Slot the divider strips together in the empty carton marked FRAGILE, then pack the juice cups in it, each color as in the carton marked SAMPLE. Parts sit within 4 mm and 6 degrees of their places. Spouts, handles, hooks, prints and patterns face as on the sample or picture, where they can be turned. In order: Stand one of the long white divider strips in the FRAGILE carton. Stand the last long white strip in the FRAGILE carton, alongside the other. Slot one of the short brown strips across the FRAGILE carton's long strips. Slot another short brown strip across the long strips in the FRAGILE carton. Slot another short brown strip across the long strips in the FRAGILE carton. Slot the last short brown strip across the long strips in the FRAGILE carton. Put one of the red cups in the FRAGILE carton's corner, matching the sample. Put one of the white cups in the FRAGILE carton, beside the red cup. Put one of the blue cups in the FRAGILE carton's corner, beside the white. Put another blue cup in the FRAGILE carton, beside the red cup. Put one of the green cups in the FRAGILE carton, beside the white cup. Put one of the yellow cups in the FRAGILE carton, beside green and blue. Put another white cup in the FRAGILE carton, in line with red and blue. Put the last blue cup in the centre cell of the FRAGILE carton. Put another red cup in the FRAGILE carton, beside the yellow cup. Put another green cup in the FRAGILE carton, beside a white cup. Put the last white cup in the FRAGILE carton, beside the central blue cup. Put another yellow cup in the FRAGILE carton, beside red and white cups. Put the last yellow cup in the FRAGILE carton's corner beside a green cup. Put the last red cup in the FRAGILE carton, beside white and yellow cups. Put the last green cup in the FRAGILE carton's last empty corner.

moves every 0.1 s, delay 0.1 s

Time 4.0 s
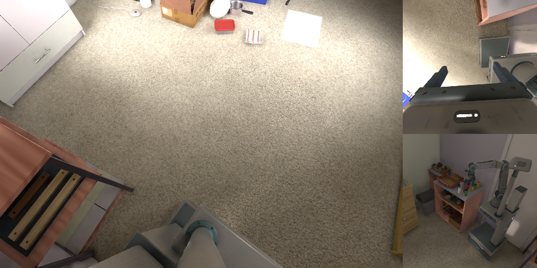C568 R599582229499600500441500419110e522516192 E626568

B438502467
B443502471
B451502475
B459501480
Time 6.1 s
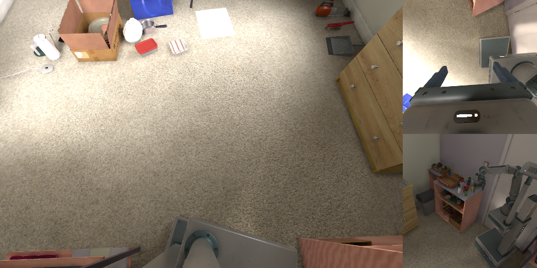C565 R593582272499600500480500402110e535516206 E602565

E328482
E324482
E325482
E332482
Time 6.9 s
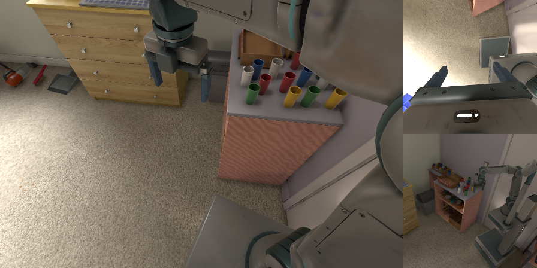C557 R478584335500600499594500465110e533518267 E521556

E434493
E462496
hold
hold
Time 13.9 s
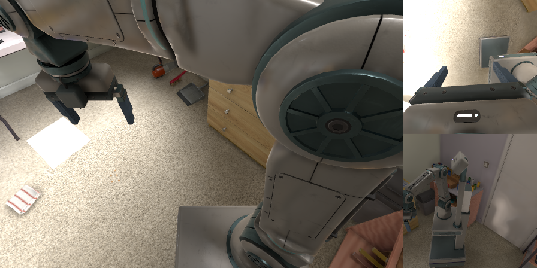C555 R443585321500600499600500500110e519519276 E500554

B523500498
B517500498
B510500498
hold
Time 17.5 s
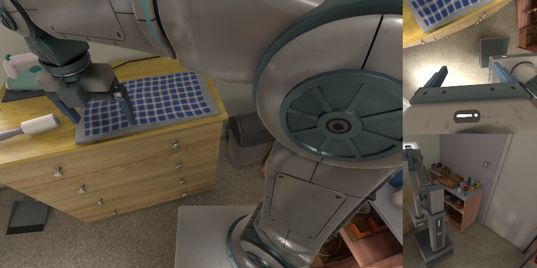C555 R444585322501600499600499500110e519519276 E500554

B529497414
B529497414
B529497415
B529497416
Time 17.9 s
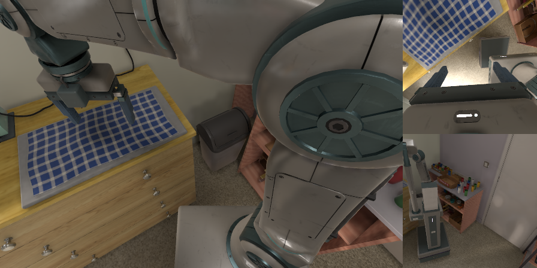C555 R444585322501600499600499500110e519519276 E500554

B528497417
B527497418
B527497420
B527497423
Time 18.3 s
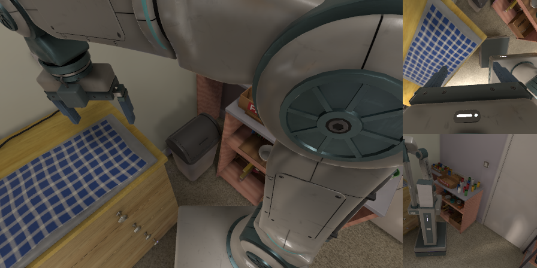C555 R444585322501600499600499500110e519519276 E500554

B526497425
B524497428
B523497431
B523497434
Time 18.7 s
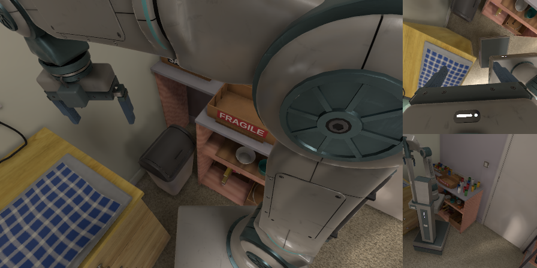C555 R444585322500600499600500500110e519519276 E500554

B522498437
B520498442
B519498445
B518498448
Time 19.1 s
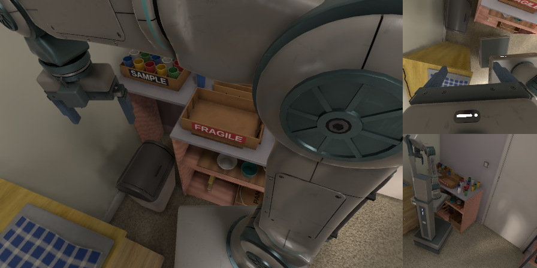C555 R444585322500600499600500500110e519519276 E500554

R500500500 B517498452
B515498457
B513498461
B512498465
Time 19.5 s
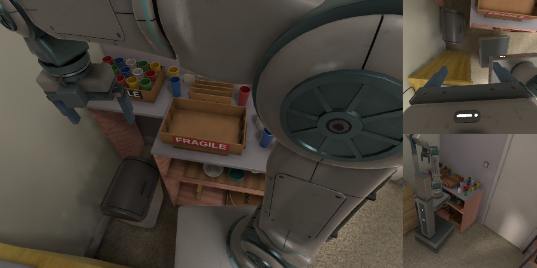C555 R443585322500600499600500500110e519519277 E500554

B511498468
B509498473
B508499478
B506499482
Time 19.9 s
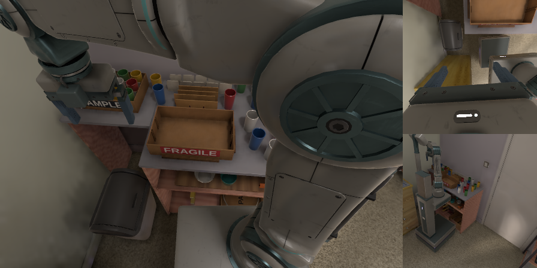C555 R443585322500600499600500500110e519519277 E500554

R499500499 B504499485
B502499489
hold
hold
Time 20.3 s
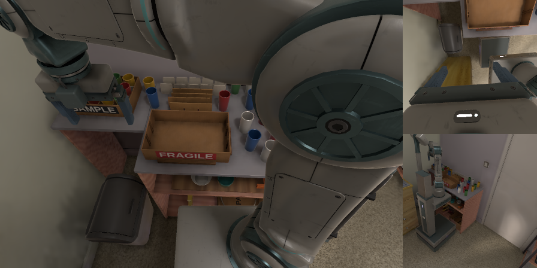C555 R443585321500600499600500500110e519519278 E500554

hold
R503504508500501500460 B500500500
R507509519499502500460
R511514531498506500460
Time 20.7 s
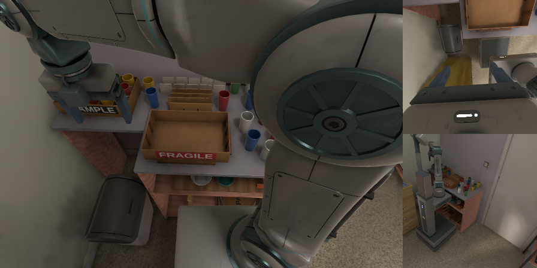C555 R444586324500600499600500499080e519519278 E500554

R514518539497511500460
R516520543496516501463
R517521545495520501500
R516521546495522502500
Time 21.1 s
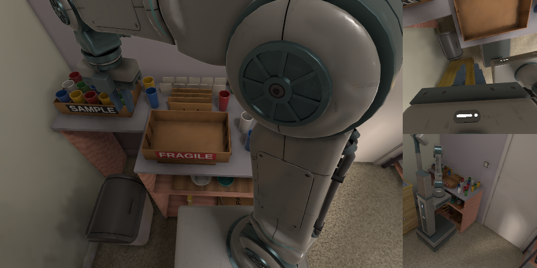C555 R450594340499600494598500481019e516521284 E500554

R516522546495522502500
R516521546495521502500
R516521546495521503500
R515521546496521504500
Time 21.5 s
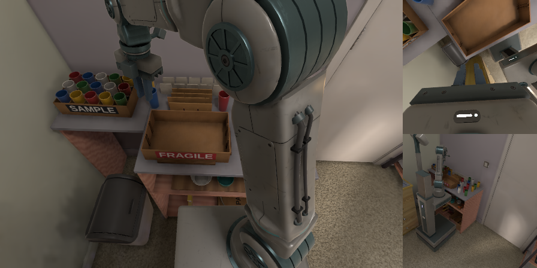C555 R457603360493599487587499451019e512524296 E500554

R515521547496521504500
R515521546496521504500
R515522547496522504500
R515521547497522505500
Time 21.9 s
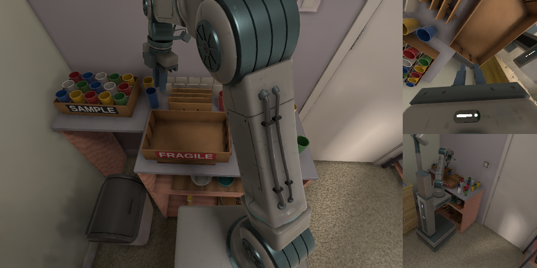C555 R463613380483597484567500426019e509531310 E500554

R515521547497521505500
R515521547498521505500
R515521548498521505500
R515521548499521506500
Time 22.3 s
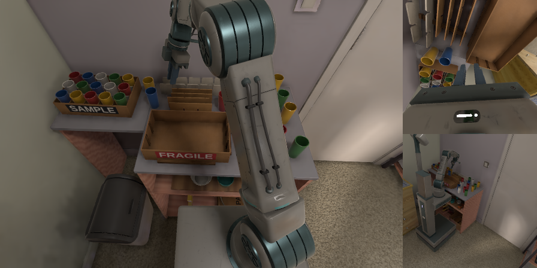C555 R470622400472595487540500408019e509540324 E500554

R515521548499522506500
R515521548499522506500
R515523547500520505500
R514527542501515504500
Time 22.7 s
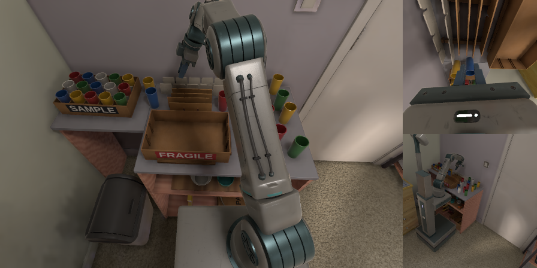C555 R476631421461592496509499400019e512552338 E500554

R511530535501511503500
R507527522
R503522510500502501500
R500511503
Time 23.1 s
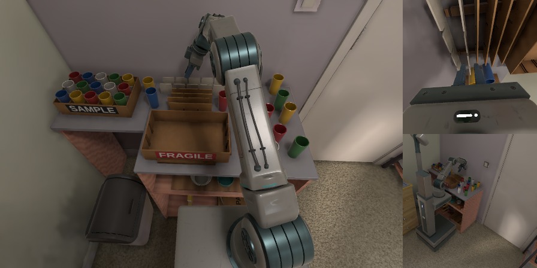C555 R481643434458591501496500400019e515564348 E500554

R500504500
hold
hold
hold
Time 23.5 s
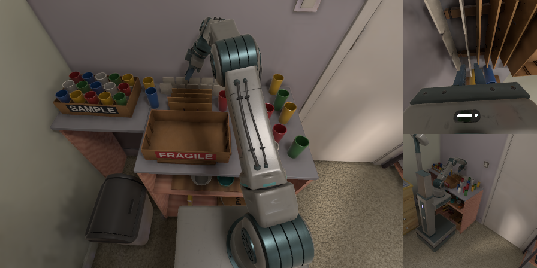C555 R481645434458591502496500400019e515566349 E500554

hold
R501507502
R502516503
R502524503500499500500
R501526502
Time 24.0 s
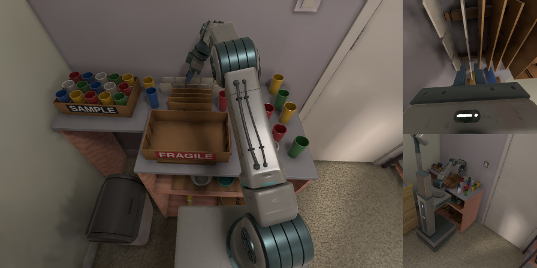C555 R481650435458591501496500400019e515568350 E500554

R500523501
R500517501
R501509500
R501503500
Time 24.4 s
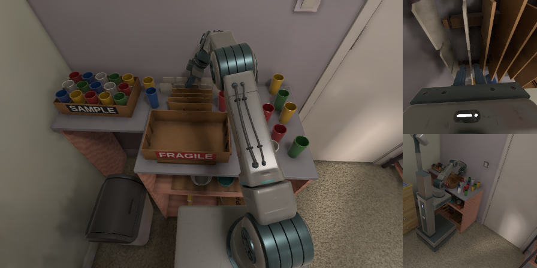C555 R481659435458591501497500400019e515573353 E500554

hold
hold
R500500500500500500481
hold
hold
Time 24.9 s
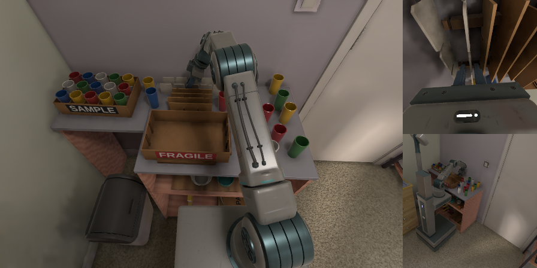C555 R481659435458591501496500400011e515573353 E500554

hold
hold
hold
R500491500
R500481500501500500500
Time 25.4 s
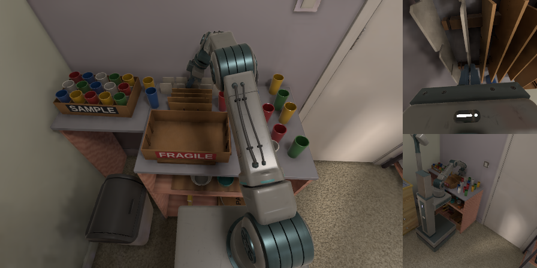C555 R481659435458591501497499400003e515573353 E500554

R500469500
R500463500
R500455500
R500452498
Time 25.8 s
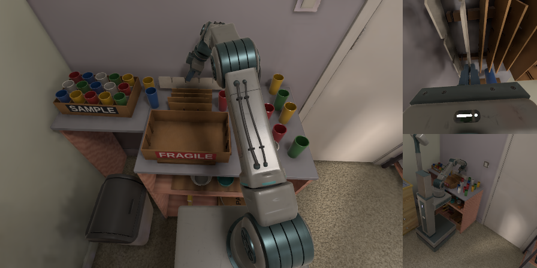C555 R481647435458591502496500400003e515568350 E500554

R500455487
R499465473
R497479460500500501500e497457466
R497492451
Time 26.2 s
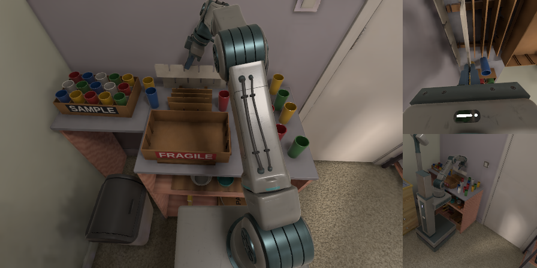C555 R481629430458590502496501400003e516556343 E500554

R497499448499500501500
R498500447499500502500
R497501447
R497500448500499501500
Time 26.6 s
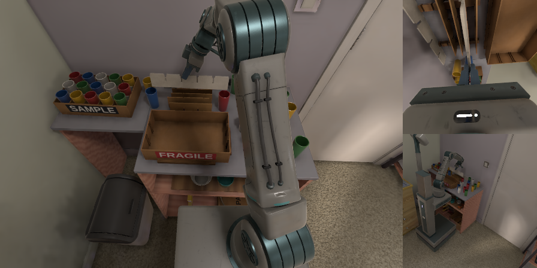C555 R480627408455589502496500400003e516539326 E500554

R497500448500499501500
R498501448499500502500
R498507452
R498514460500500501500
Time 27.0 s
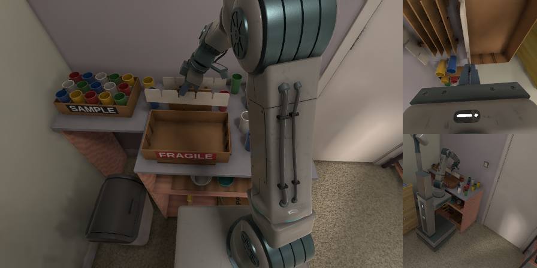C555 R478627386453588502496501400003e520529311 E500554

R499518476
R500518491
R500512499
hold
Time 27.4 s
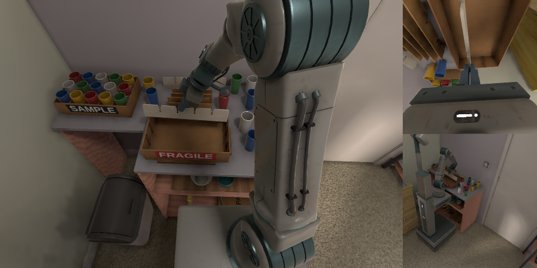C555 R478634375452588503496501400003e521526306 E500554

hold
R501499500
hold
hold
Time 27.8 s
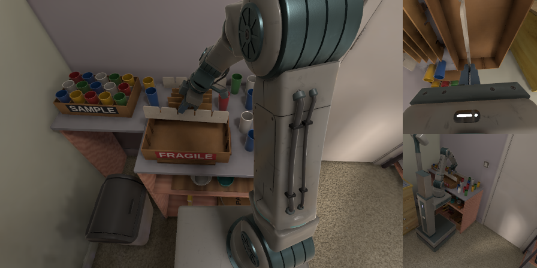C555 R478635374452588502496500400003e521527307 E500554

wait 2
R502503501
R503506502
R503509502
R502510500
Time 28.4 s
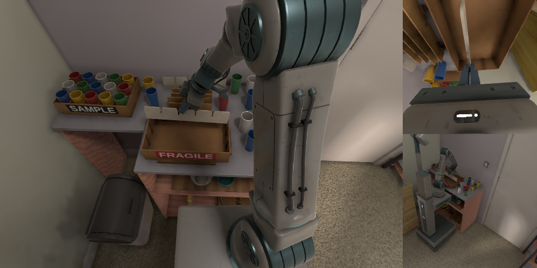C555 R479636375452588502496501400003e521527308 E500554

R502509499
R503507500
R502506500500500499500
R501506500500500498500
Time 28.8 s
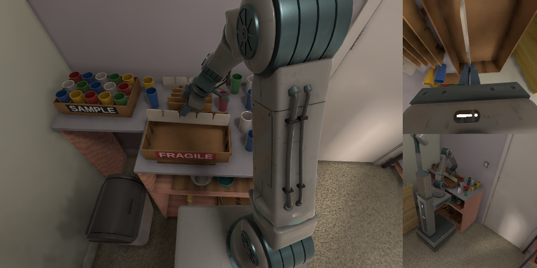C555 R480640375452588502496501400003e521528310 E500554

R500506500500500497500
R499508500500500497500
R498512500500500497500
R497516500
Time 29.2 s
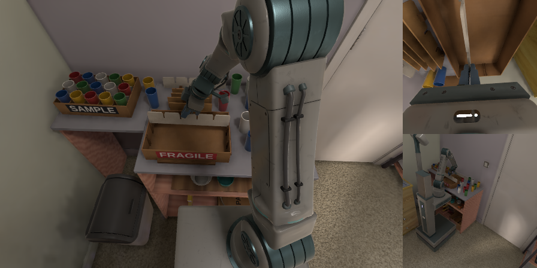C555 R480643375456590502496501400003e519529311 E500554

R497521500500500499500
R499524500
R500523500
R500520500
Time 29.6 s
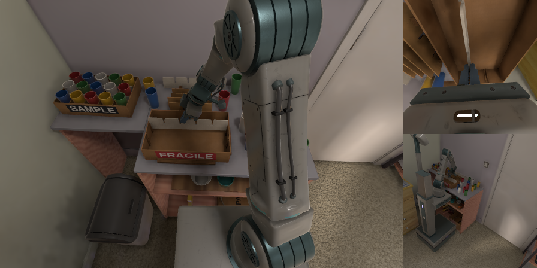C555 R479651375457590502496501400003e517532316 E500554

R500515500
R500510500
R500505500
hold
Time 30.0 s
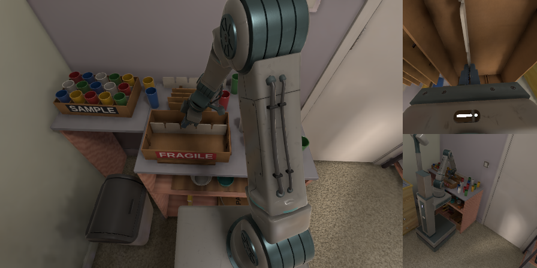C555 R479658375457590502496501400003e517535321 E500554

hold
R500503500499500499519
hold
hold
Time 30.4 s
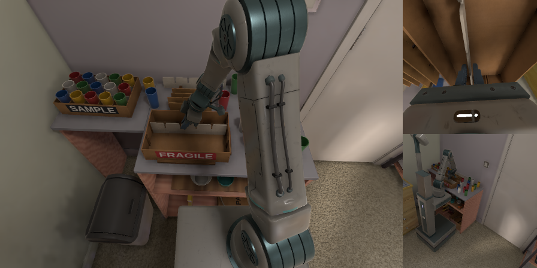C555 R479658375458591502496500400021e517535321 E500554

hold
hold
R500500500
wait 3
R500490500500500500506
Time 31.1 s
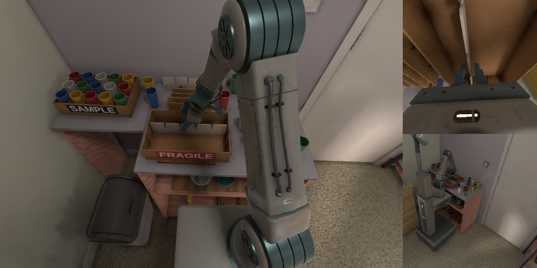C555 R479659375458591502496500400022e516536321 E500554

R500478500
R500465502501500500500
R501458507502500500500
R502465524504500500500
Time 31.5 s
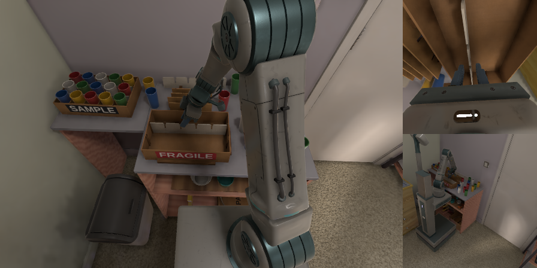C555 R479650375458591502496501400028e517532316 E500554

R503477542506499500500
R503491554508499500500
R503497556509500500500
R504499556509500500500
